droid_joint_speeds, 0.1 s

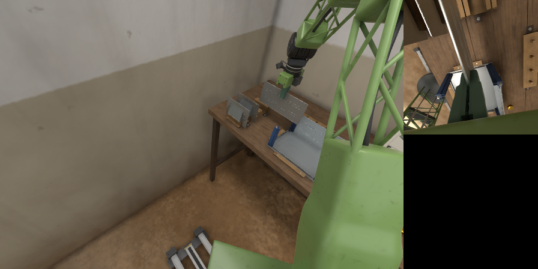R joints -4 32 104 0 43 -48, 815 55 184, 0 0 -100, 79 -61 0, 1. Torso joints 605. Camera 17 217 706, 66 19 -73, 28 -96 0

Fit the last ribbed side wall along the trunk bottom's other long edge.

[0.11, -0.29, 0.46, 0.00, -0.16, -0.11, 1.00, 0.000]
